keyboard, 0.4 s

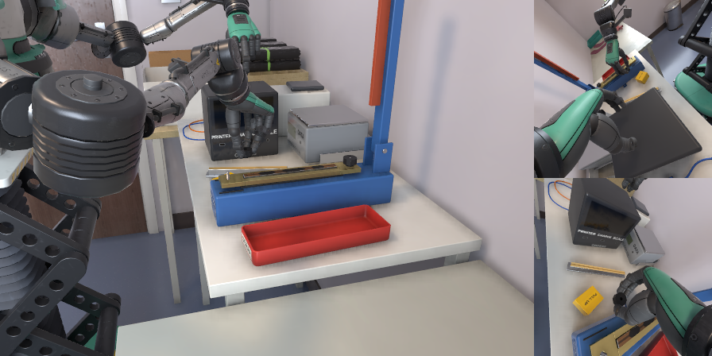R -47 296 783, 0 100 0, 48 0 88, 19, tips 15 30 124, 23 65 125, 6 64 125, -10 42 56, -22 42 51. L -75 187 1066, 0 100 0, -26 0 97, 61, tips 15 -9 124, 24 -85 126, 6 -85 125, -10 -40 66, -22 -39 60. Base. Camera 406, -1 42 91, 100 1 0

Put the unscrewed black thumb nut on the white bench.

R> d40 f52 w30 e13 x15
